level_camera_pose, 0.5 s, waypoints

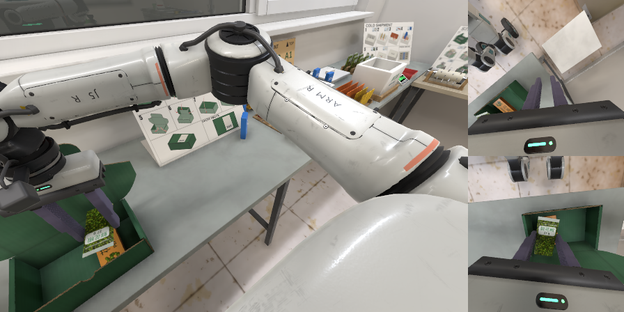R -277 364 189, 1 100 0, -90 1 -44, 51. L -491 323 -17, 1 100 -1, -98 1 -19, 24. Base. Head -38 42. Camera 475, 0 67 74, 100 0 0
R431591297501600500410501456051 L377581246501600499402501481024 B500500500 E500500

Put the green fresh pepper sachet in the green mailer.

R412592284500600500425500434040 L377581246501600499402501480024
